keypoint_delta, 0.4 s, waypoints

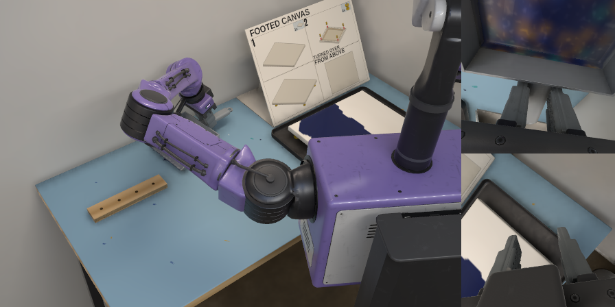R 559 834 1198, -4 84 54, 99 10 -8, 48. L -72 954 1184, 25 94 24, -69 0 72, 25. Base. Camera 1005, 0 68 74, 100 1 0

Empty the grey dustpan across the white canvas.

R500500500 L500507498519498484484498520 B500500500
